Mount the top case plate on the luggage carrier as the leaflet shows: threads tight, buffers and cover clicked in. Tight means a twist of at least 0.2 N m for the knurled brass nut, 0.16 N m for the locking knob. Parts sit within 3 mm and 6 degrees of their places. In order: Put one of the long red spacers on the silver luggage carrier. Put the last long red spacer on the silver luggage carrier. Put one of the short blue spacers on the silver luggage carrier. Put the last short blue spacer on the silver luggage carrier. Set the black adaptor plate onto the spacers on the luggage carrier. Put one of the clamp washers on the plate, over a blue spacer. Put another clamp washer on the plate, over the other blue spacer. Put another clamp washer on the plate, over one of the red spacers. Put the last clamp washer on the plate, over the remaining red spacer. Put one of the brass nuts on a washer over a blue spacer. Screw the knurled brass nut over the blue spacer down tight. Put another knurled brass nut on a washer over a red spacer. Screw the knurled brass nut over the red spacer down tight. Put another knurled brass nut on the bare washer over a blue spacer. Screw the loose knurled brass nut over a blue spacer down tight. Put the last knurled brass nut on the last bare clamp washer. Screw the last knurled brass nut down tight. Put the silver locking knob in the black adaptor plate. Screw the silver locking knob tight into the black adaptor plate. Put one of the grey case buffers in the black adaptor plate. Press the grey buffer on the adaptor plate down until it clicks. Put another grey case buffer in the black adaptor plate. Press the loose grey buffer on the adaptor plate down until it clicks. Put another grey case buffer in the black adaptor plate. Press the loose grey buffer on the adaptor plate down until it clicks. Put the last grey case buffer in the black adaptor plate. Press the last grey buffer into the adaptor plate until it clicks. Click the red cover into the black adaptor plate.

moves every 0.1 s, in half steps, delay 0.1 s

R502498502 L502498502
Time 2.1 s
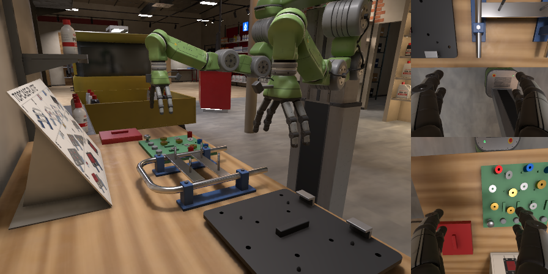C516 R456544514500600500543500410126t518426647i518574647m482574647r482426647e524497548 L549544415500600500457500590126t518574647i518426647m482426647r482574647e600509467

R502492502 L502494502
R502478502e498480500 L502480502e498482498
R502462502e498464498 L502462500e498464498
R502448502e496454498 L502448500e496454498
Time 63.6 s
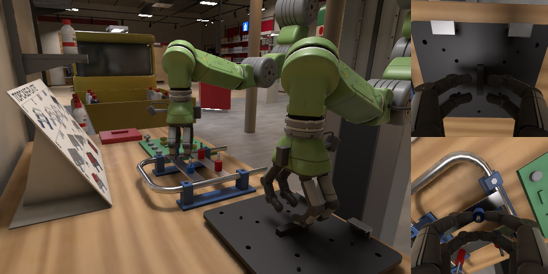C516 R485561421500600500505500600014t518484631i518514631m482506628r482494629e545507470 L541565354500600500546500411024t518520631i518480631m482480631r482520631e603520397

hold
R502498500
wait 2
R502498502
hold
R502500502
R502510502
R502520502
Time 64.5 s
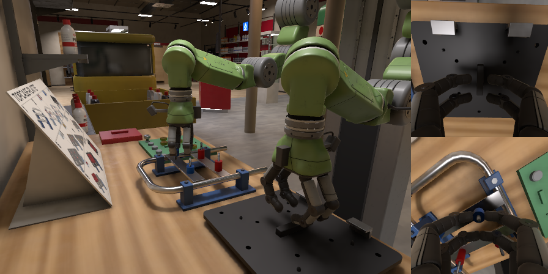C516 R485561421500600500505500600014t518484631i518514631m482506628r482494629e545507470 L541565354500600500546500411024t518520631i518480631m482480631r482520631e603520397

R502516502
hold
hold
Rt500504498i500494497
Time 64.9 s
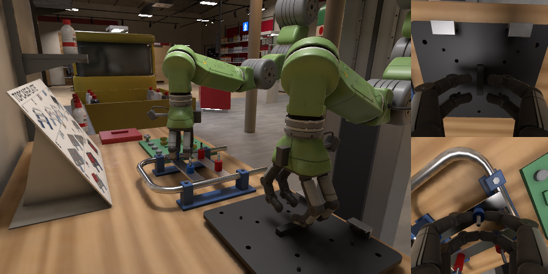C516 R485564421500600500505500600015t518484631i518515631m482507629r482493629e545508470 L541565354500600500546500411024t518520631i518480631m482480631r482520631e603520397

Rt500501499i500498499m500499499r500501499
Rt500499500i500501500m500501500r500499500
Rt500499500i500501500
Rt500498500i500502500m500502500r500498500
Rt500498500i500502500m500503500r500497500
Rt500494500i500506499m500508500r500492500
Rt500493500i500508499m500513501r500487501
Rt500496500i500505500m500512502r500488502
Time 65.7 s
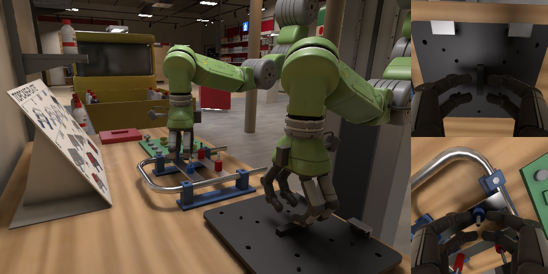C516 R485564421500600500505500600027t518478631i518521630m482514629r482486629e545508470 L541565354500600500546500411024t518520631i518480631m482480631r482520631e603520397

hold
Rm500504501r500496501
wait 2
Rt500501500
R502492502
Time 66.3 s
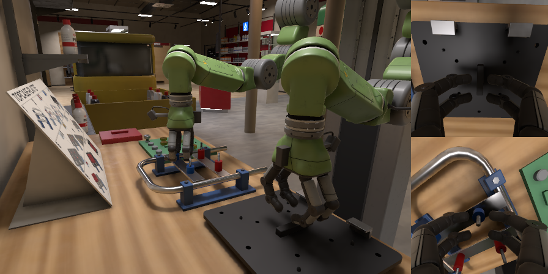C516 R485564421500600500505500600031t518476631i518523631m482522630r482477631e545508470 L541565354500600500546500411024t518520631i518480631m482480631r482520631e603520397

R502466502
R501442510
R494440544500494500500
R490456583500490500500
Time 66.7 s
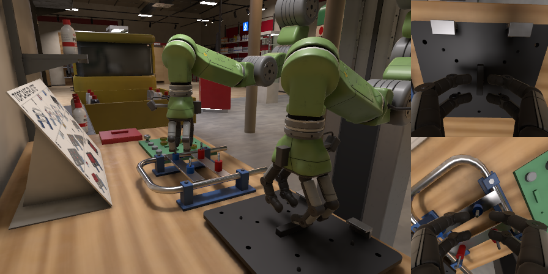C516 R485556422500600500504500600030t518477631i518523631m482523630r482477631e545506470 L541565354500600500546500411024t518520631i518480631m482480631r482520631e603520397

R485484609500488500500
R482508619502486500500
R482528617502486498500
R483540611502486498500
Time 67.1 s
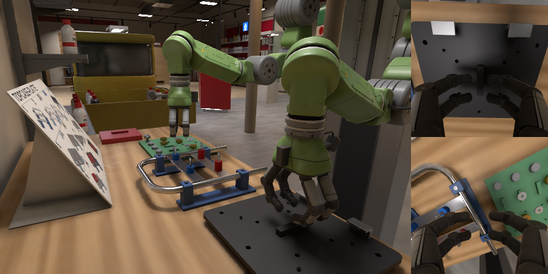C516 R482555448499600499494501600030t518477631i518523631m482523630r482477631e549507483 L541565354500600500546500411024t518520631i518480631m482480631r482520631e603520397

R486550603502488500500
R487554593502488500500
R490550581500490500500
R492538563500494500500
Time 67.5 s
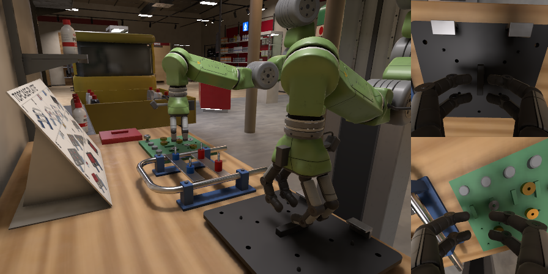C516 R479564465500600500486500599030t518477631i518523631m482523630r482477631e551510489 L541565354500600500546500411024t518520631i518480631m482480631r482520631e603520397

R496522536
R501508514502498502500
hold
hold
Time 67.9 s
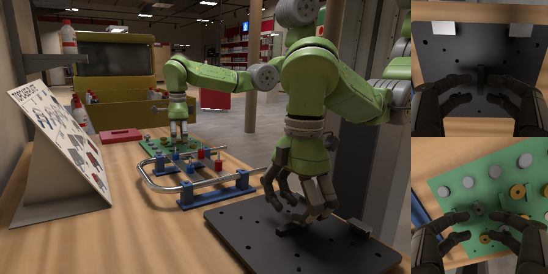C516 R478569472500600500484500599030t518477631i518523631m482523630r482477631e552512492 L541565354500600500546500411024t518520631i518480631m482480631r482520631e603520397

hold
hold
L502516500
L500534498
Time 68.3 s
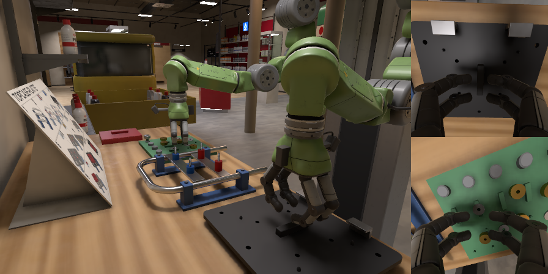C516 R478569472500600500484500599030t518477631i518523631m482523630r482477631e553512492 L541566354500600500546500411024t518520631i518480631m482480631r482520631e603521397

L500540498
L500532498
L502518500
hold
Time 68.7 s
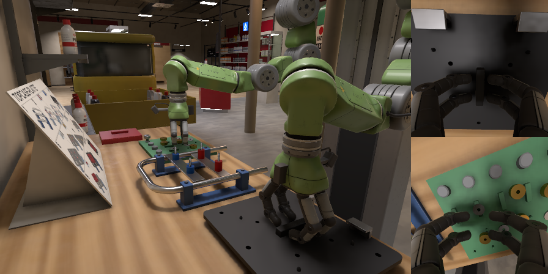C516 R478569472500600500484500599030t518477631i518523631m482523630r482477631e553512492 L541573354501600500546500411024t518520631i518480631m482480631r482520631e604523397

L502498500
hold
Lt500497500i500503500m500503500r500497500
Lt500495500i500505500m500505500r500495500
Lt500495500i500505500m500505500r500495500
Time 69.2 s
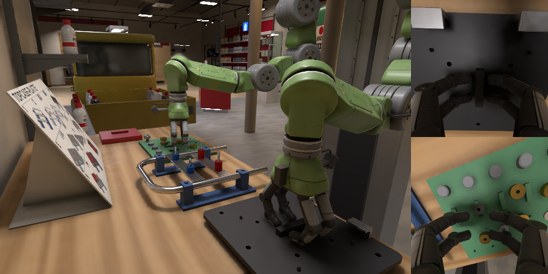C516 R478569472499600500484500599030t518477631i518523631m482523630r482477631e553512492 L541573354500600500546500411021t518518631i518481631m482481631r482519631e604523397

Li500505500m500505500r500495500
Lt500497500i500505500m500505500r500495500
Li500505500m500505500r500495500
Lt500502500i500501500m500501500r500499500
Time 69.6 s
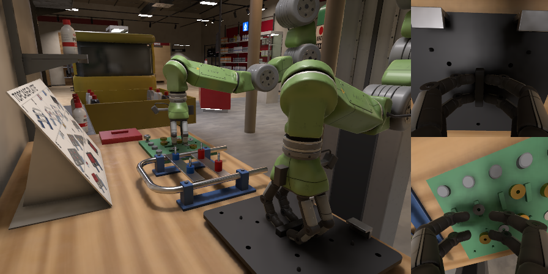C516 R478569472500600500484500599030t518477631i518523631m482523630r482477631e553512492 L541573354500600500546500411011t518514631i518487631m482487632r482514631e604523397

Lt500494495i500512492m500512492r500488492
Lt500486490i500522483m500523483r500477483
Lt500481486i500529476m500529476r500471476
R502498500 Lt500483488i500528479m500528478
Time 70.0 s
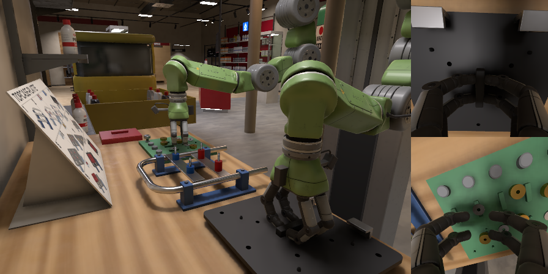C516 R478569472500600500484500599030t518477631i518523631m482523630r482477631e553512492 L541574354500600500546500411009t518513629i518488630m482488630r482513630e604523397

Lr500471478
L500494502
L497474506t500483488i500528478
L493452513r500471477
L479432532
L465422553
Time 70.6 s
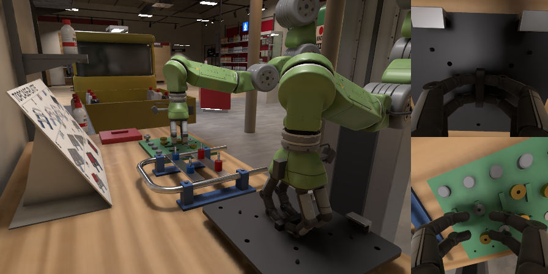C516 R478569472500600500484500599030t518477631i518523631m482523630r482477631e553512492 L540569355500600500546500411009t518513630i518488630m482488630r482513630e603522397

L451420566
L445430573
L440446582
L435458588
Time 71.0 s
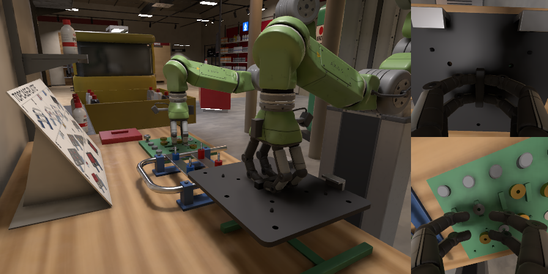C516 R478569472500600500484500599030t518477631i518523631m482523630r482477631e553512492 L531555367500600499546499411009t518513630i518488630m482488630r482513630e598514399

L430472594
L430484598
L428494601
L428494599
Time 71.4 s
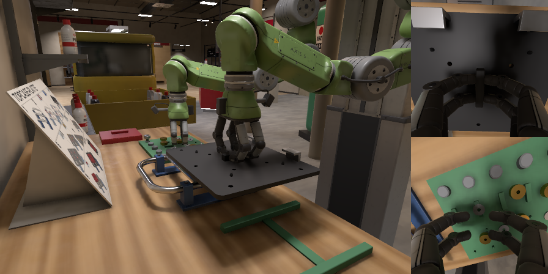C516 R478569472500600500484500599030t518477631i518523631m482523630r482477631e553512492 L515550389501600499546499411009t518513630i518488630m482488630r482513630e586506405

L428494597
L432496594
L444502579
L458506560
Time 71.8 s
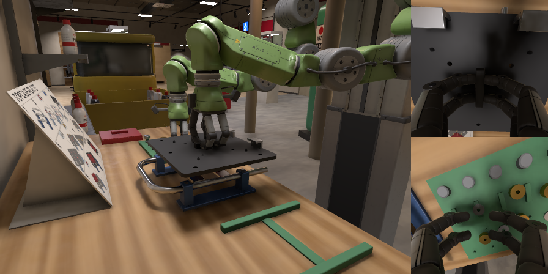C516 R478569472499600500484500599030t518477631i518523631m482523630r482477631e553512492 L501550407501600499546499411009t518513630i518488630m482488630r482513630e577503410

L479504532
L495498510
hold
hold
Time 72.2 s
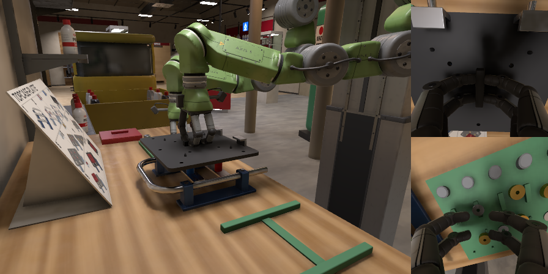C516 R478569472500600500484500599030t518477631i518523631m482523630r482477631e553512492 L495552415501600499546499411009t518513630i518488630m482488630r482513630e572501414

hold
hold
L502498498
L502502498502498500500
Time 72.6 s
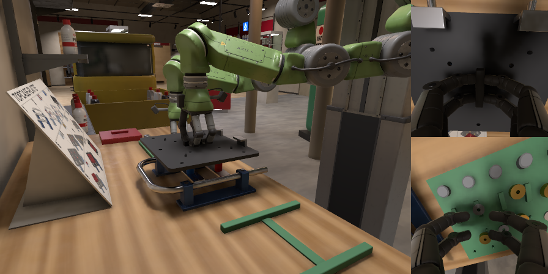C516 R478569472500600500484500599030t518477631i518523631m482523630r482477631e553512492 L495552415500600500546500411009t518513630i518488630m482488630r482513630e572501414

L502506498
L502508498
L504512498
L504516500
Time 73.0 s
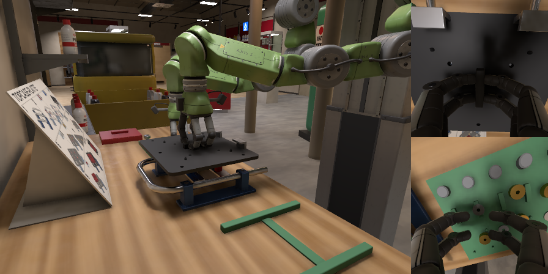C516 R478569472500600500484500599030t518477631i518523631m482523630r482477631e553512492 L495555415501600501547500412009t518513630i518488630m482488630r482513630e572502413

L504518500
L502516500
L502506498
hold
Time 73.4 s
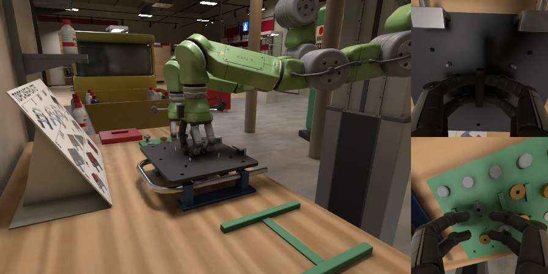C516 R478569472500600500484500599030t518477631i518523631m482523630r482477631e553512492 L495559415501600501547500412009t518513630i518488630m482488630r482513630e572504413

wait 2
L504500500t500487491i500522484m500523484r500477484
Lt500495498i500509496m500509496r500491496
Lt500501500i500500501m500500501r500500501
Li500499500m500499500r500501500
Lt500502500i500498500m500498500r500502500
Lt500502499i500498499m500498499r500502499
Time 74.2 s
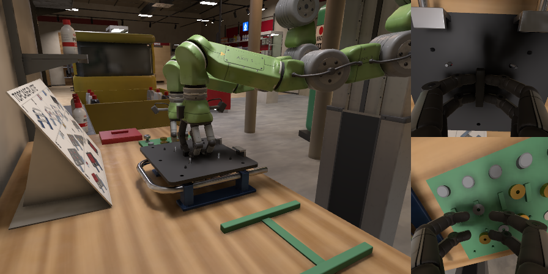C516 R478569472500600500484500599030t518477631i518523631m482523630r482477631e553512492 L495559415500600501547500412012t518515630i518487631m482487631r482514631e572504413

Lt500506500i500493500m500494500r500505500
Li500493500m500492500r500506500
Lt500503501i500495500m500492500r500506500
Lm500494500r500505500
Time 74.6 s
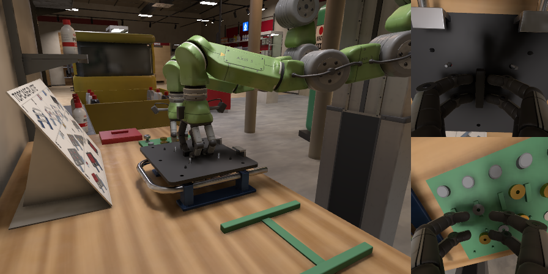C516 R478569472500600500484500599030t518477631i518523631m482523630r482477631e553512492 L495559415500600501547500412024t518520630i518480631m482480631r482520630e572504413

L504496498m500497500
L509478493m500500501r500501500
L518460484m500502500r500499500
L540460460m500503500r500498500
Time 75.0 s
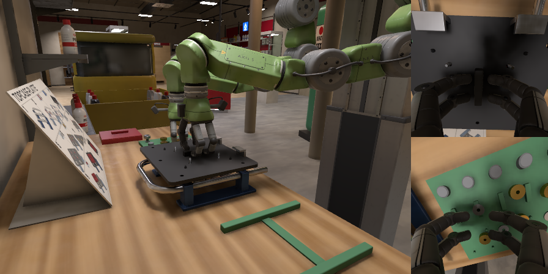C516 R478569472500600500484500599030t518477631i518523631m482523630r482477631e553512492 L496556414500600501547500412024t518520631i518480631m482477631r482522630e573504413

L562472440
L573480429
L576480427e555514477
L574482427e551512477
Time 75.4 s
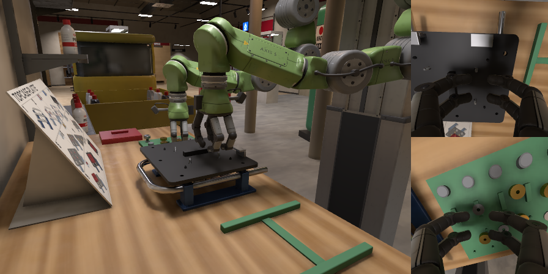C516 R478569472500600500484500599030t518477631i518523631m482523630r482477631e553512492 L510550400499600501547501412024t518520631i518480631m482480631r482520630e585506408

L572482427
L574484427
L576486427498500498500
L576490427
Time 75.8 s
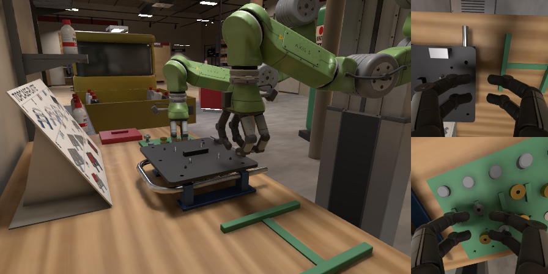C516 R478569472500600500484500599030t518477631i518523631m482523630r482477631e553512492 L523547387499600501547501412024t518520631i518480631m482480631r482520630e594507405

L574494425
L574498425
L574500427
L576502427
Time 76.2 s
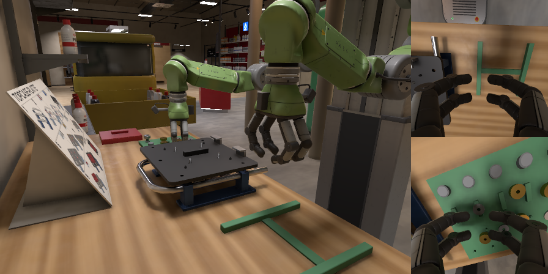C516 R478569472500600500484500599030t518477631i518523631m482523630r482477631e553512492 L538546371499600501547501412024t518520631i518480631m482480631r482520630e603507402

L576502427
Re498502500 L574502427e529496493
L571504431
L564504440
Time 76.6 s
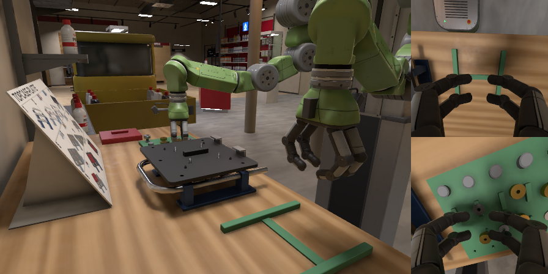C516 R478569472500600500484500599030t518477631i518523631m482523630r482477631e552512492 L553547356500600501547501412024t518520631i518480631m482480631r482520630e610508401

L551502453
L529500473
L511500491
hold
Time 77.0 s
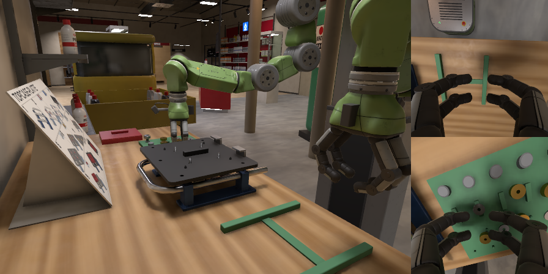C516 R478569472499600500484500599030t518477631i518523631m482523630r482477631e552512492 L561547347500600501547501412024t518520631i518480631m482480631r482520630e613508399

L502500502498500500500
hold
hold
R502512500
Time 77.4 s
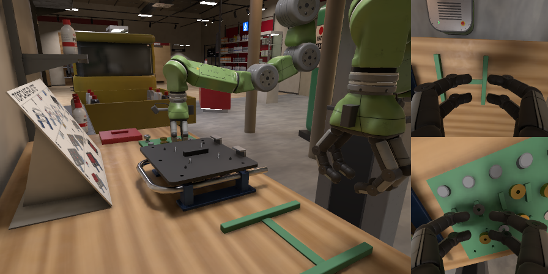C516 R478569472499600500484500599030t518477631i518523631m482523630r482477631e552512492 L561547347500600500547500412024t518520631i518480631m482480631r482520630e613509399

R502524500 L502498500
R502526500
R500520502
hold
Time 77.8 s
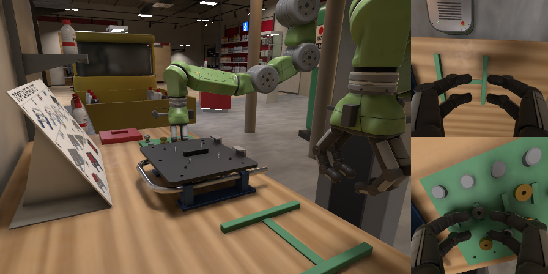C516 R478573472500600500484500599030t518477631i518523631m482523630r482477631e553514492 L561547347500600500547500412024t518520631i518480631m482480631r482520630e613509399

R502502500
R502500500
hold
Rt500503500i500497500m500497500r500503500
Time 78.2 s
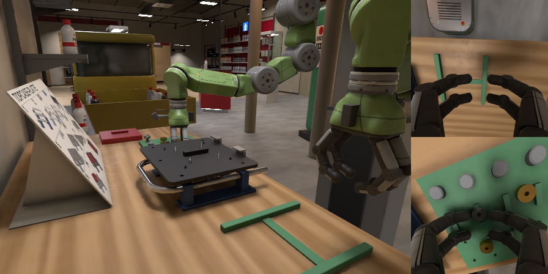C516 R478574472500600500484500599030t518477631i518523631m482523630r482477631e553515492 L561547347500600500547500412024t518520631i518480631m482480631r482520630e613509399

Rt500505500i500495500m500495500r500505500
Ri500495500r500505500
Rt500503500i500495500m500495500r500505500
Rt500503500i500495500m500495500r500505500
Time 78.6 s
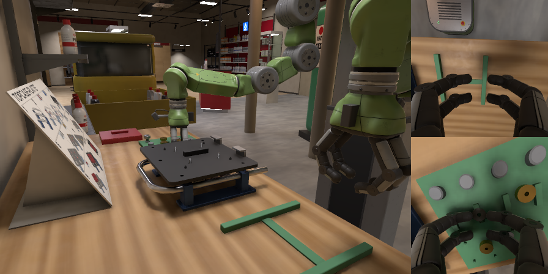C516 R478574472500600500484500599021t518482631i518518631m482518630r482482631e553515492 L561547347500600500547500412024t518520631i518480631m482480631r482520630e613509399

hold
Rt500499500i500499500m500499500r500501500
Rt500500498i500496497m500498498r500502498
R502496500500502500500t500502498i500494497m500496498r500504498
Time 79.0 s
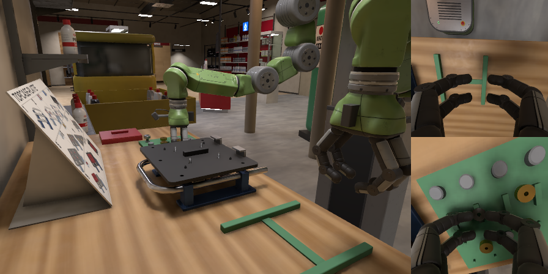C516 R478574472499600500484500599017t518482631i518516631m482514630r482486630e553515492 L561547347500600500547500412024t518520631i518480631m482480631r482520630e613509399

R502474496500506500500
R505448490500512500500t500505498i500494498m500495498r500505498
R509424471500522500500t500506497i500492497m500496498r500505498
R515416449500532500500t500507497i500491496m500495498r500505498
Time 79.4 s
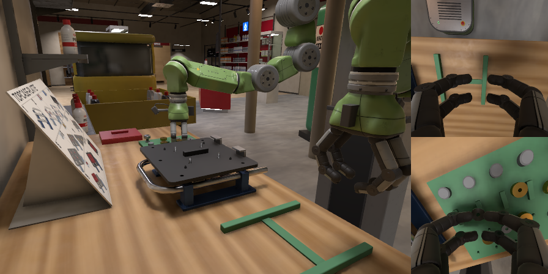C516 R479565469499600500493500600016t518483631i518515631m482509628r482491628e553512491 L561547347500600500547500412024t518520631i518480631m482480631r482520630e613509399

R519422426500538500500
R523438408500542498500t500506498i500492497m500499501r500501501
R527462390498544498500t500505498i500493498m500502502r500498502
R528482382498544498500t500504498i500494498m500503502r500497502
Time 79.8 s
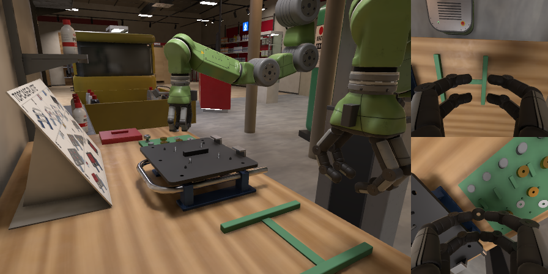C516 R483552450499600500522500598016t518483631i518515632m482508628r482493628e550507484 L561547347500600500547500412024t518520631i518480631m482480631r482520630e613509399

R530494378500544500500t500503498i500495497r500497501
R530496378500544500500i500496498m500503501r500497501
R532498379498544500500t500502499
R532498379496544500500m500502501
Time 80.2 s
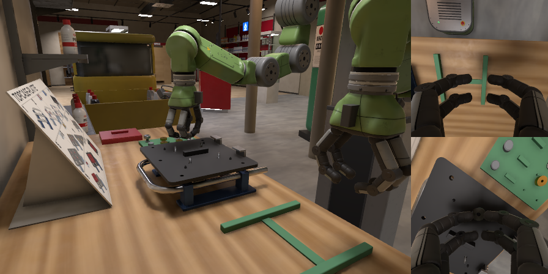C516 R488552428500600501548499587016t518483631i518515632m482510629r482490629e548507475 L561547347500600500547500412024t518520631i518480631m482480631r482520630e613509399

R530500380498542502500i500497498r500499501
R530502384498540502500t500502499
R526506404496534500500
R519510430496524500500m500501500r500499500
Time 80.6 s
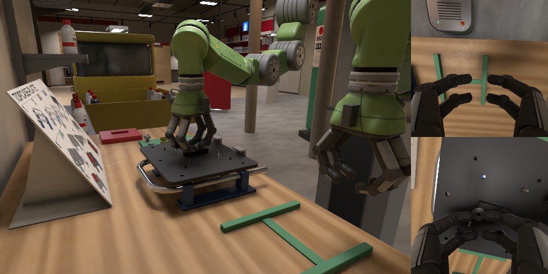C516 R494552401500600501574499567016t518483631i518515631m482512630r482489630e544504457 L561547347500600500547500412024t518520631i518480631m482480631r482520630e613509399

R510508463498512502500
hold
hold
R500498504i500498499
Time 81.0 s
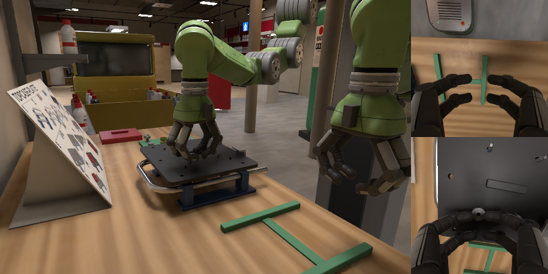C516 R495554395500600501578500563016t518483631i518515631m482512630r482488630e544504454 L561547347500600500547500412024t518520631i518480631m482480631r482520630e613509399

hold
R500502502
R500506504i500497499
R502510504m500499500
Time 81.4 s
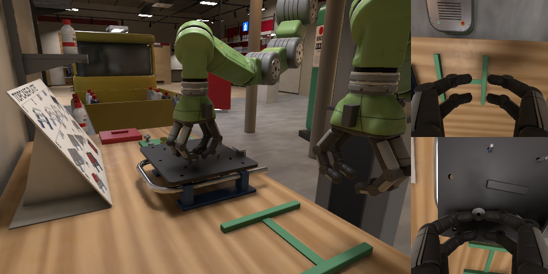C516 R495554395499600500578500563016t518483631i518515631m482513630r482488630e544504454 L561547347500600500547500412024t518520631i518480631m482480631r482520630e613509399

R502514504r500501500
R502518504
R502518502
R502512502
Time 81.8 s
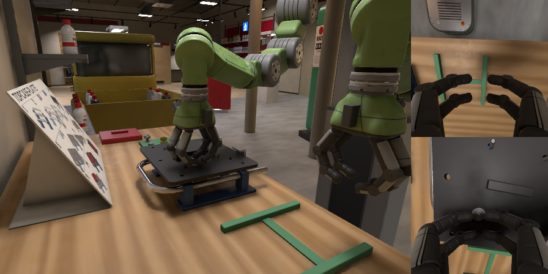C516 R495557396500600500578500563016t518483631i518515631m482512630r482488630e544505455 L561547347500600500547500412024t518520631i518480631m482480631r482520630e613509399

Rm500501500r500499500
hold
hold
Rt500501499i500498499
Rt500500499i500499500m500499500r500501500
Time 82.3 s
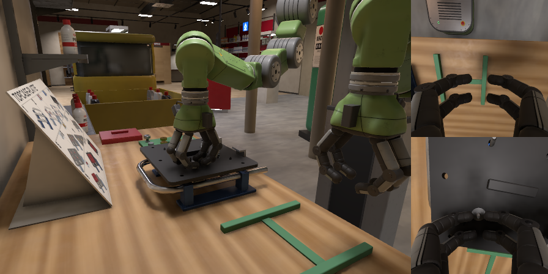C516 R495559396499600500578500563016t518483631i518515631m482513630r482488630e544506455 L561547347500600500547500412024t518520631i518480631m482480631r482520630e613509399

Rt500499500i500501500m500501500r500499500
Rt500498500i500502500
Rt500497500i500503500m500503500r500497500
Rt500494500i500507500m500508500r500491500
